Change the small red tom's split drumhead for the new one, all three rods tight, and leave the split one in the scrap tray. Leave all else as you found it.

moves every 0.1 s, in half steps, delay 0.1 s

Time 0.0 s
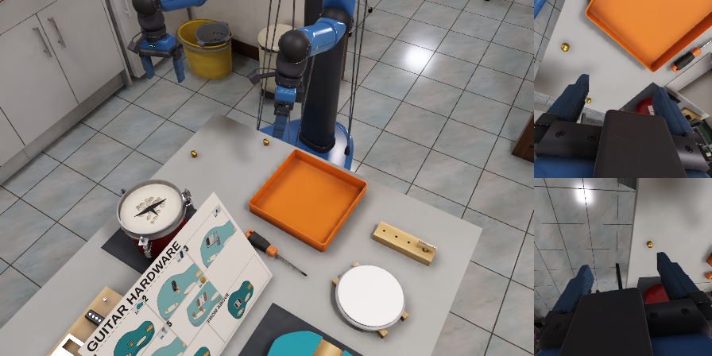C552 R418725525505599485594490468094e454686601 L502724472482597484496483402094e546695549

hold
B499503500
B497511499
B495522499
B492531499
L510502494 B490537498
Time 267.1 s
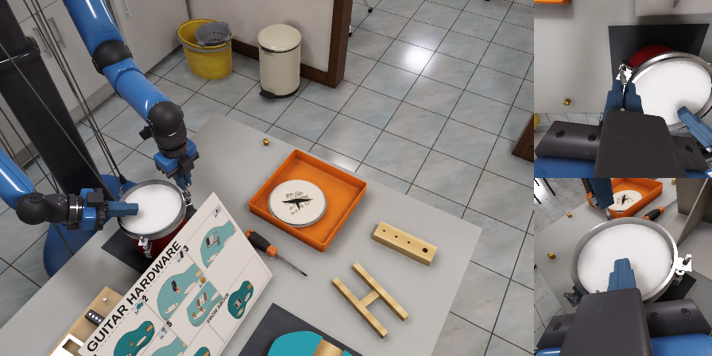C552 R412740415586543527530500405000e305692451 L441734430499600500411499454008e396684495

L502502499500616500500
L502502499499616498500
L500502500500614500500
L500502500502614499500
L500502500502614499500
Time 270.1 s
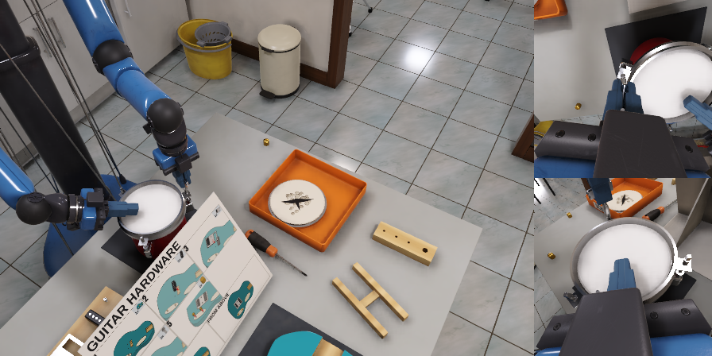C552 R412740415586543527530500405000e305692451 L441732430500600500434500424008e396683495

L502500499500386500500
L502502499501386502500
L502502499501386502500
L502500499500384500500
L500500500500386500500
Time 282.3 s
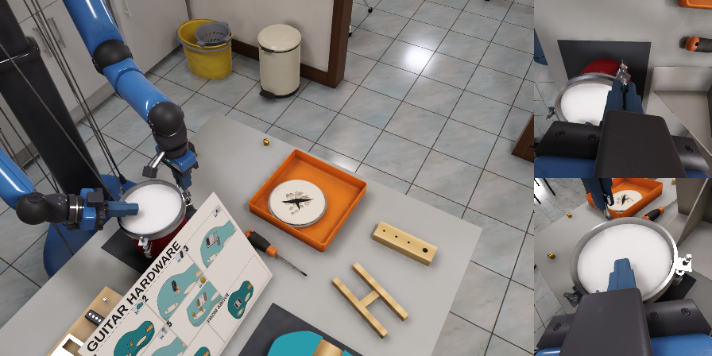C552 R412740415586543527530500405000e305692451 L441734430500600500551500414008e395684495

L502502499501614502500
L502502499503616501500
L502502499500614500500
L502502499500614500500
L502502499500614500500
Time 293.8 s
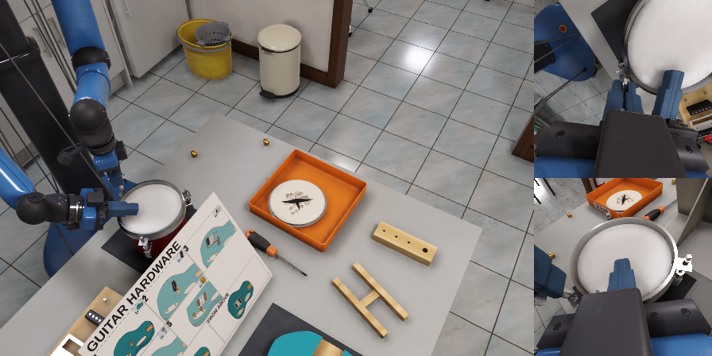C552 R411740416586544527530500405000e305692451 L399732432500600500532500405008e376693505

L502506499500516500500
L503506498500532500500
L503506498500540500500
L503506498500540500500
L503504498500540500500
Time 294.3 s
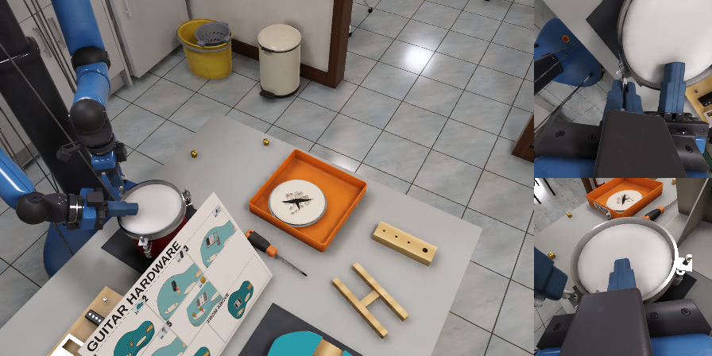C552 R411740416586544527530500405000e305692451 L399733432500600500504500400008e376694506

L503502498500536500500
L503504498500522500500
L503506498
L503506498
hold
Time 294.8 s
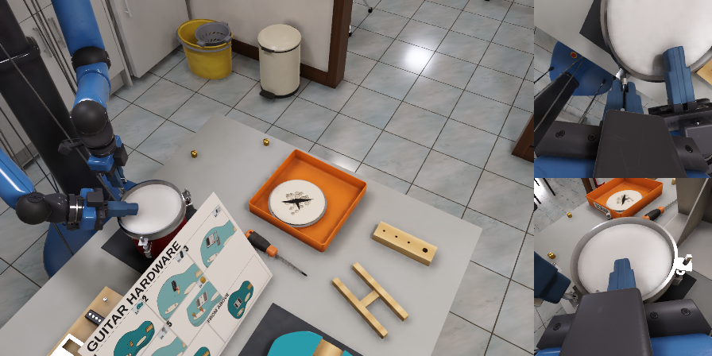C552 R411740416586544527530500405000e305692451 L399734432500600500487500401008e376694506

hold
L503502498500546500500
L502502496500592500500
L502502496500606500500
L501502497499606498500
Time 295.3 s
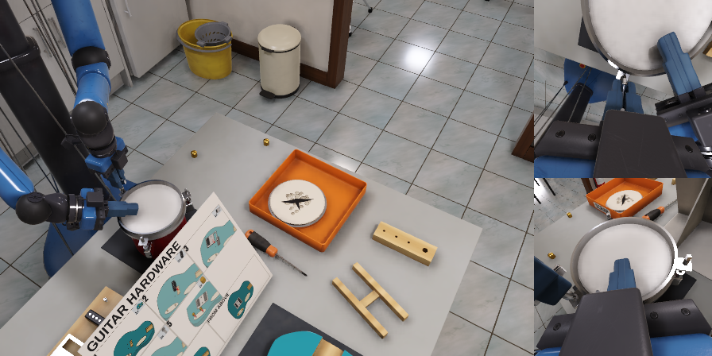C552 R411740416586544527530500405000e305692451 L399734432499600500446500416008e376693505

L501502497499606498500
L502502496500606500500
L502502496501608502500
L501502497500608500500
L501502497498608501500
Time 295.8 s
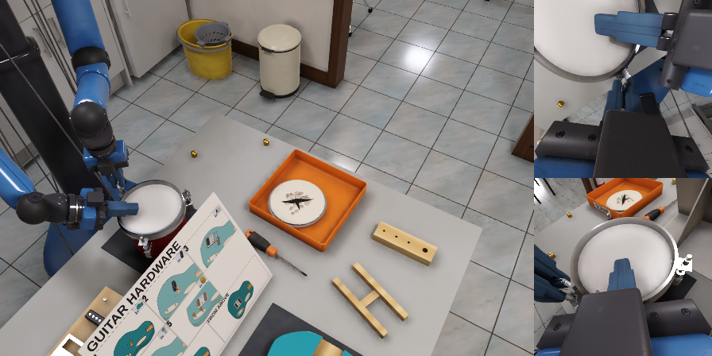C552 R412740416586544527530500405000e305692451 L398734432500600501400500502008e376693505

L501502497498606501500
L501502497500606500500
L501502497500608500500
L501502497498608501500
L501502497498606501500
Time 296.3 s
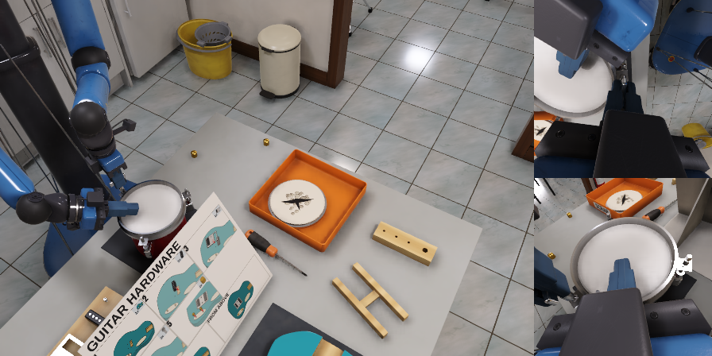C552 R412740416586544527530500405000e305692451 L398734432500600500458500591008e376694506

L501502497500606500500
L502502499500606500500
L502502499498608501500
L502502499501608502500
L502502499500606500500
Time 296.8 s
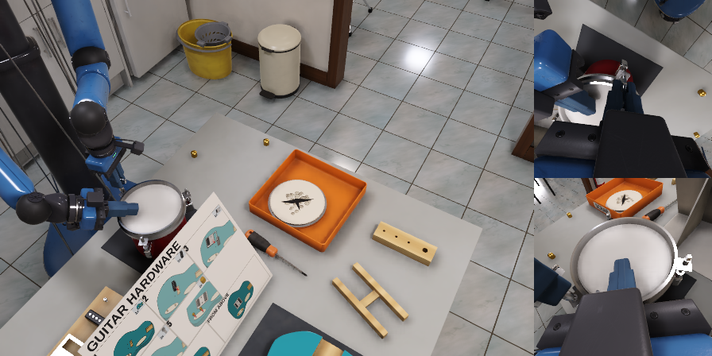C552 R412740415586544527530500405000e305692451 L398734432500600500555500583008e376694506

L502500499500598500500
L502492499500562500500
L502486499501514502500
L500488500500456500500
L499496498500408500500
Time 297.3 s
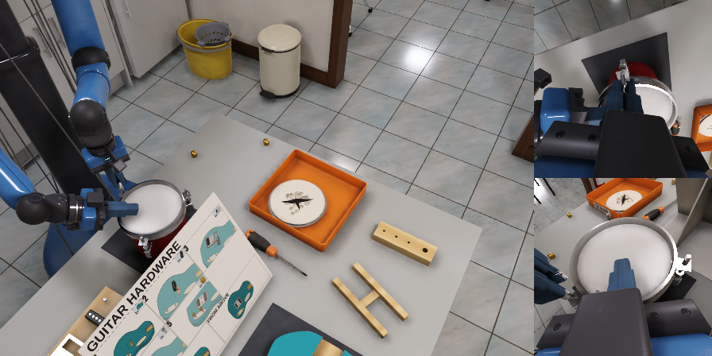C552 R412740415586543527530500405000e305692451 L398732432500600500584500555008e376693505

L501500497500390500500
L502500496500388500500
L501500497500386500500
L502502499502386499500
L502502499503386501500
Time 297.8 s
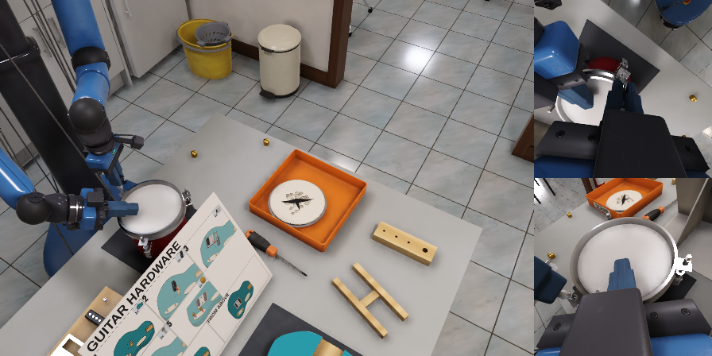C552 R412740415586544527530500405000e305692451 L398732432500600500494500600008e376693505

L501500497500386500500
L502500496500386500500
L502502499500386500500
L502500499500386500500
L502500499500384500500
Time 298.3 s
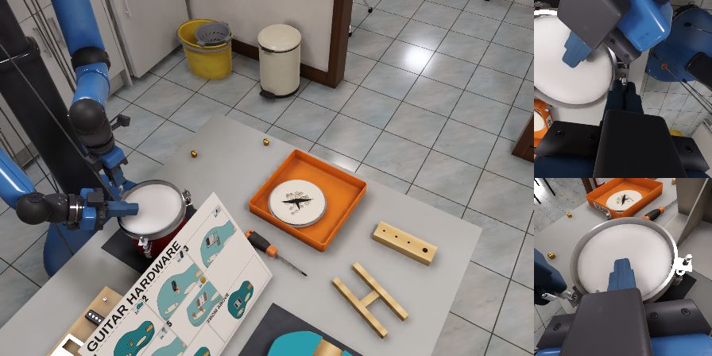C552 R412740415586543527530500405000e305692451 L398732432500600500409500542008e376693505

L503500498500386500500
L503502498500386500500
L502502499501386502500
L502500499501386502500
L502500499500386500500
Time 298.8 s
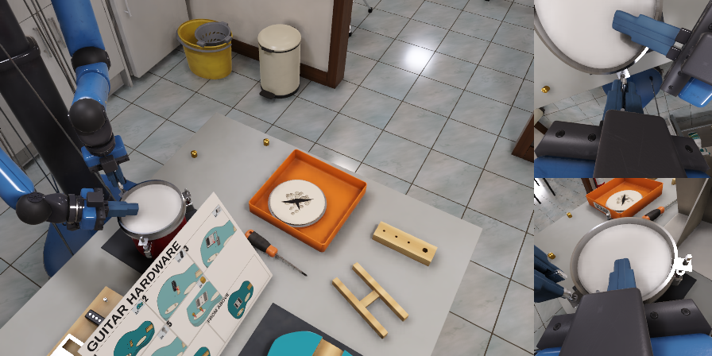C552 R412740415586543527530500405000e305692451 L399732432500600500421500439008e376693505

L502502499500384500500
L502502499500386500500
L502500499500386500500
L502500499500386500500
L500502500500394500500
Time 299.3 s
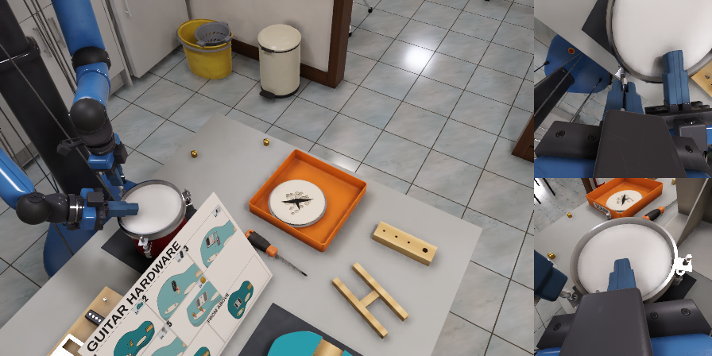C552 R412740415586543527530500405000e305692451 L399732432500600500528500404008e376693505

L502506499500434500500
L502508499500476500500
L502510499
L502512499
hold
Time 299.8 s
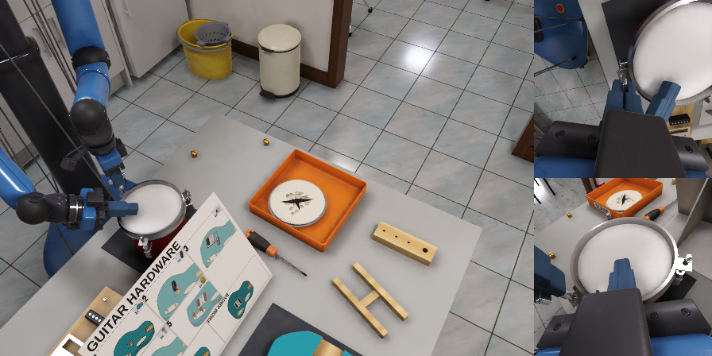C552 R411740416586544527530500405000e305692451 L398733432500600500555500417008e376694506

hold
L502502499
hold
L502502499502508499500
L502502499502548499500
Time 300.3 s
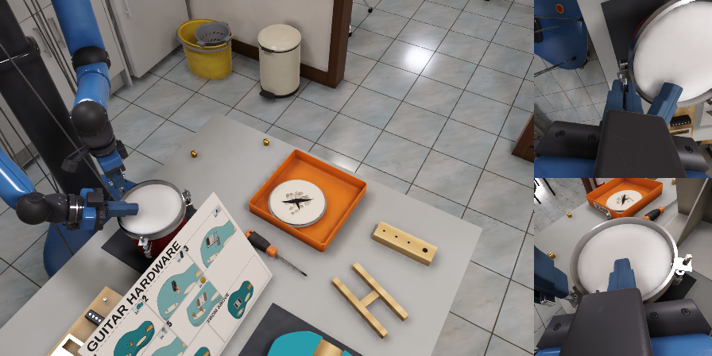C552 R411740415586544527530500405000e305692451 L398734432500600500549500413008e376694506

L503502498501592502500
L503502498501612502500
L503502498500614500500
L502502496500614500500
L502502496500614500500
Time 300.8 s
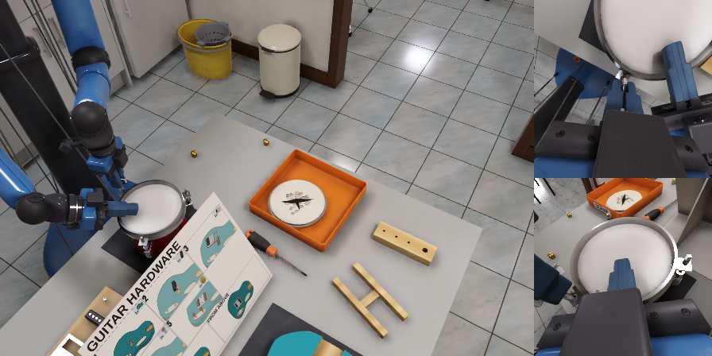C552 R411740416586544527530500405000e305692451 L398734432500600501458500409008e376693505

L501502497500614500500
L501502497498614501500
L501502497498614501500
L501502497500614500500
L501502497500614500500
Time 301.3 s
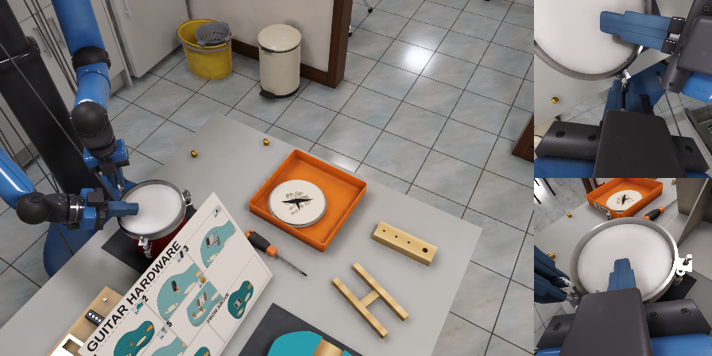C552 R412740416586544527530500405000e305692451 L398734432500600500400500494008e376694505

L501502497500616500500
L501502497498616501500
L501502497498614501500
L501502497500614500500
L501502497500614500500
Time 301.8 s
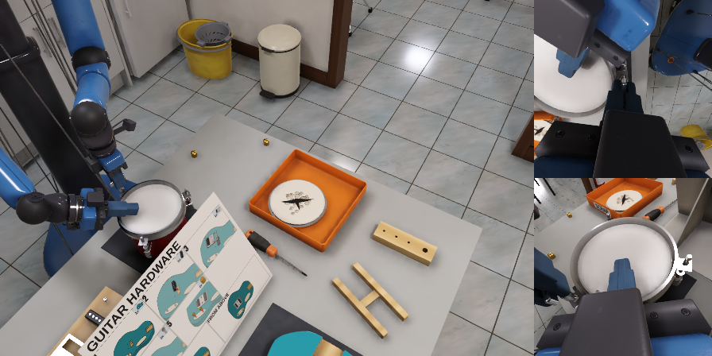C552 R412740416586544527530500405000e305692451 L398734432500600500449500586008e376694506

L501502497500614500500
L502502499498616501500
L502502499499616503500
L502502499501614502500
L502502499500614500500
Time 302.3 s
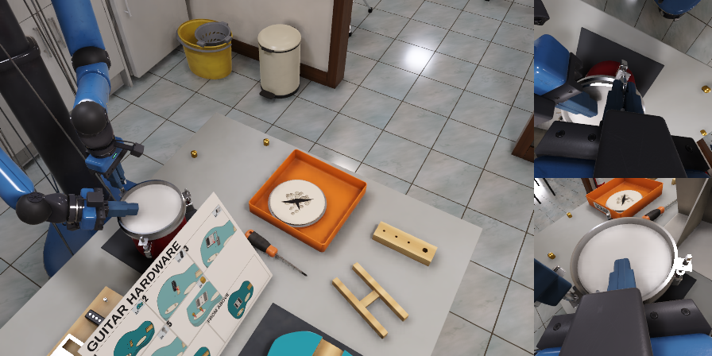C552 R412740415586544527530500405000e305692451 L398734432500600500552500585008e376694506

L500500500500606500500
L502492499500566500500
L502486499500514500500
L502488499500456500500
L501496497500410500500
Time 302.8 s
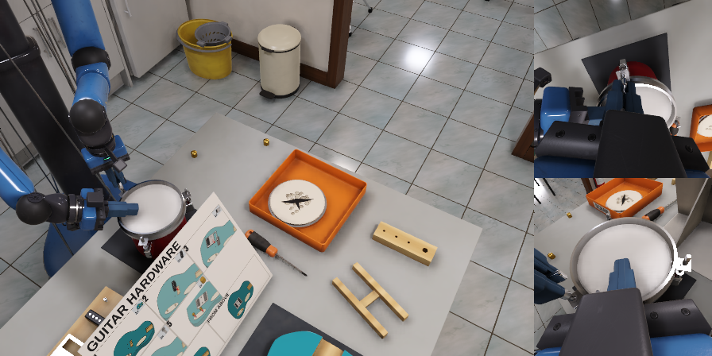C552 R412740415586544527530500405000e305692451 L398732432500600500573500569008e376694505

L501500497500388500500
L501500497500386500500
L501500497500386500500
L502502499501386502500
L502502499501386502500
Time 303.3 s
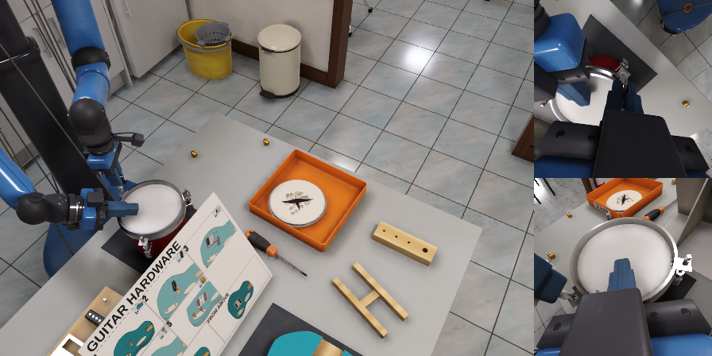C552 R412740415586543527530500405000e305692451 L398732432500600500484500599008e376693505

L501500497502386499500
L501500497502386499500
L502500499500386500500
L502502499500386500500
L503502498500386500500
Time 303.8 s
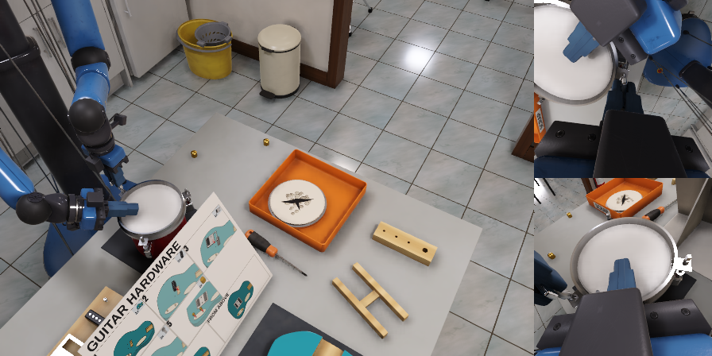C552 R412740415586543527530500405000e305692451 L398732432500600500405500531008e376693505

L503500498500386500500
L502500499500386500500
L502500499500386500500
L502502499501386502500
L502500499501386502500
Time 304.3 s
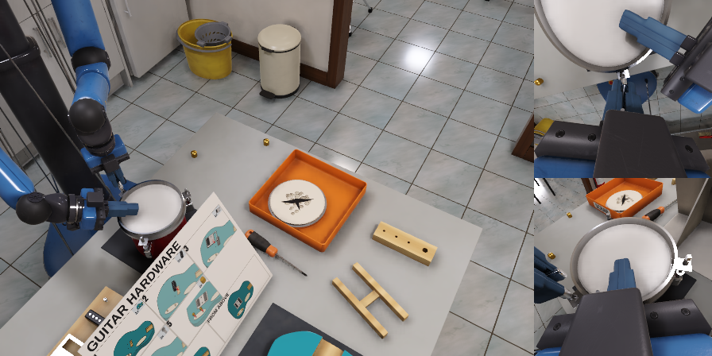C552 R412740415586543527530500405000e305692451 L399732432500600500436500423008e376693505

L502500499500386500500
L502500499500384500500
L502502499500386500500
L502502499502386499500
L502502499502394499500
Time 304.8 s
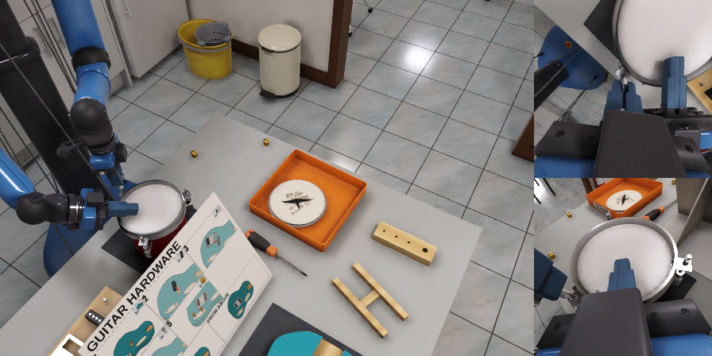C552 R412740416586544527530500405000e305692451 L399732432500600500528500404008e376693505

L502504499500434500500
L502508499500476500500
L502512499
L502512499500500500500
L502512499
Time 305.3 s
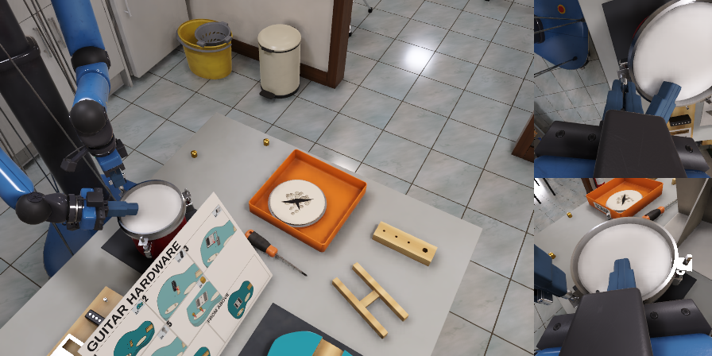C552 R411740416586544527530500405000e305692451 L398734432500600500555500416008e376694506

hold
hold
hold
L503502498500548500500
L503502498500598500500
L503502498500614500500
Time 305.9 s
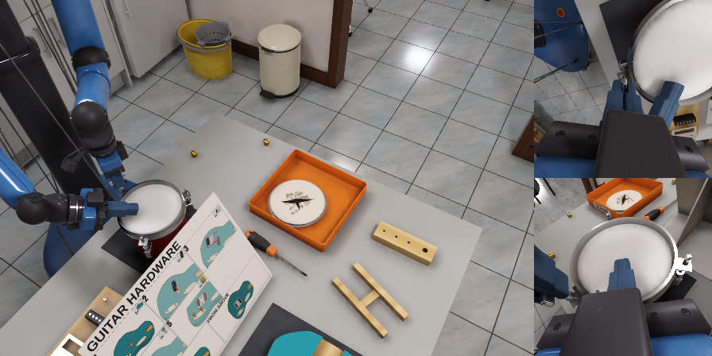C552 R411740415586543527530500405000e305692451 L398734432500600500521500402008e376694506

L503502498500614500500
L502502496500614500500
L502502496500614500500
L501502497500614500500
L501502497500614500500
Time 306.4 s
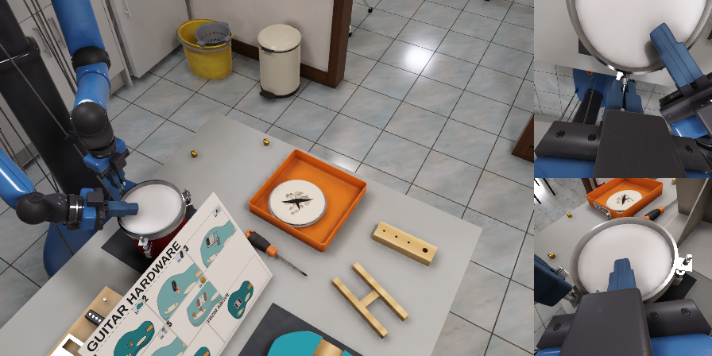C552 R412740416586544527530500405000e305692451 L398734432500600501424500435008e376693505

L501502497498614501500
L501502497498614501500
L501502497500614500500
L501502497500614500500
L501502497500614500500
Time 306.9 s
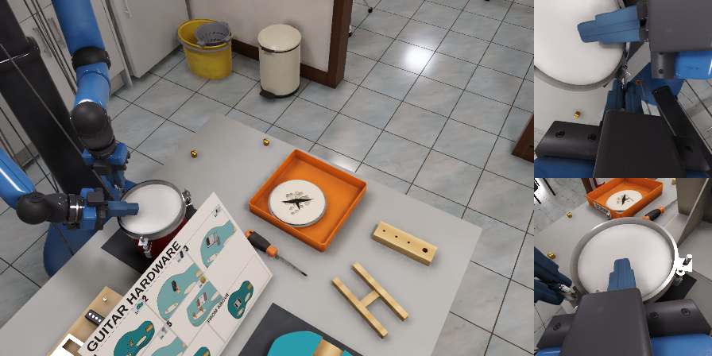C552 R412740416586544527530500405000e305692451 L398734432500600501407500537008e376694505

L501502497498614501500
L501502497498614501500
L501502497500614500500
L501502497500616500500
L502502499500614500500
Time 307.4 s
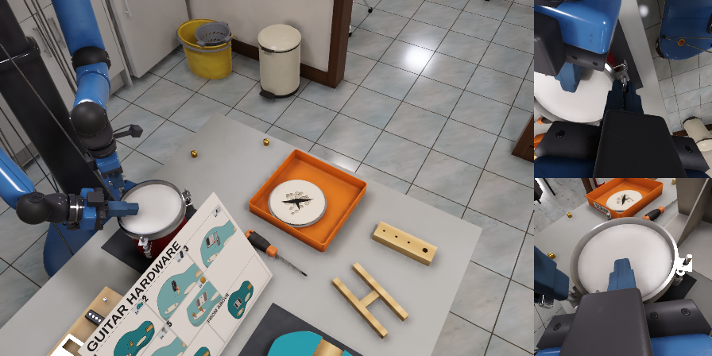C552 R412740416586544527530500405000e305692451 L398734432500600500479500598008e376694506

L502502499498614501500
L502502499501614502500
L502502499501614502500
L502500499500608500500
L500492500498566501500
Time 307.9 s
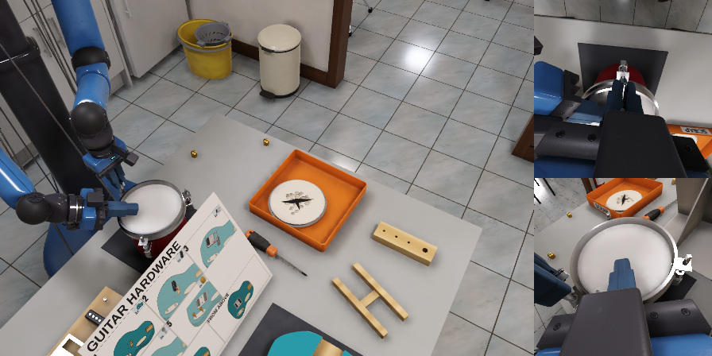C552 R412740415586543527530500405000e305692451 L398734432500600500582500557008e376694506

L502486499500514500500
L502488499500456500500
L501496497500408500500
L499500498501390502500
L501500497503386501500
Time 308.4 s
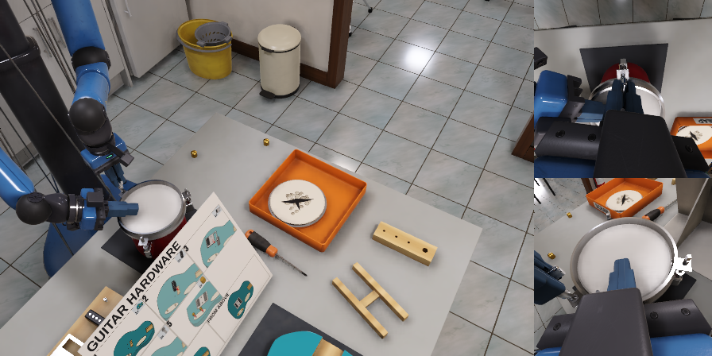C552 R412740416586544527530500405000e305692451 L398732432500600500556500583008e376694505

L503500498502386499500
L501502497500386500500
L501502497500386500500
L502500499500386500500
L502500499500386500500
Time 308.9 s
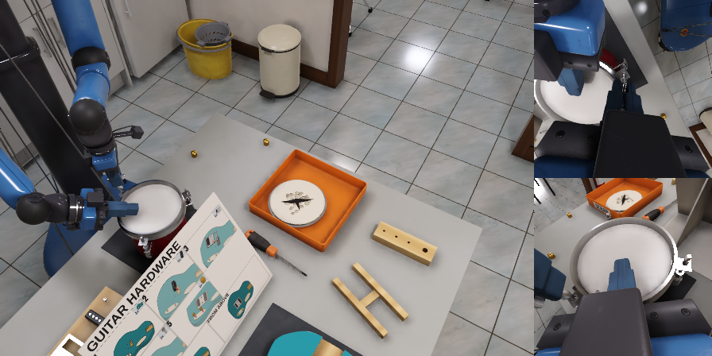C552 R412740415586543527530500405000e305692451 L398732432500600500444500583008e376693505

L502502499500386500500
L503502498503386501500
L502500499501386502500
L501500497500386500500
L502502499500386500500
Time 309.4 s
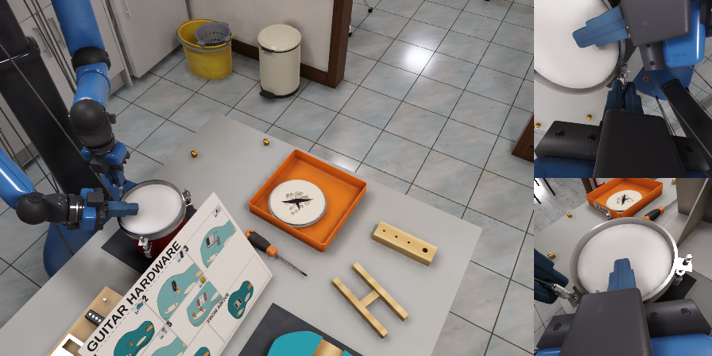C552 R412740415586543527530500405000e305692451 L398732432500600500400500500008e376693505

L502500499500384500500
L502500499500384500500
L502500499500386500500
L502502499501386502500
L502502499501386502500
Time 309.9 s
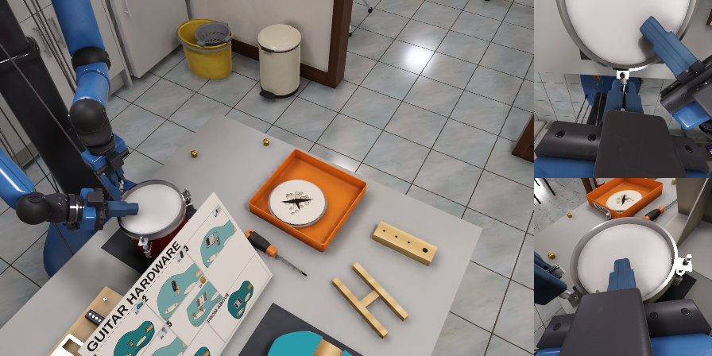C552 R412740415586544527530500405000e305692451 L399732432500600500454500411008e376693505

L502500499502386499500
L502500499502386499500
L502502499500394500500
L502506499500434500500
L502508499500476500500
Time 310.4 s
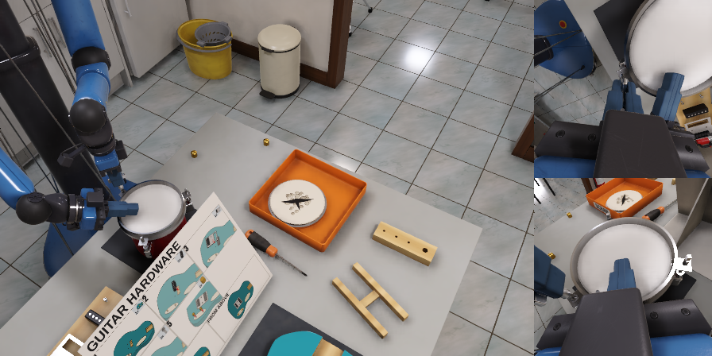C552 R412740415586543527530500405000e305692451 L399733432500600500553500415008e376693505

L502510499
L502512499
hold
hold
hold
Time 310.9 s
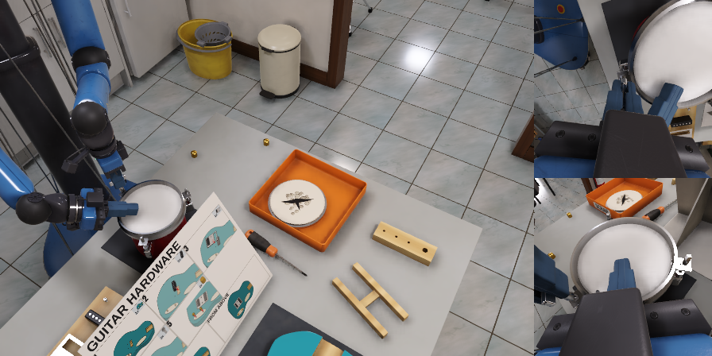C552 R412740415586543527530500405000e305692451 L398734432500600500555500416008e376694506

L502502499500548500500
L503502498500596500500
L503502498500612500500
L503502498500614500500
L502502496500614500500
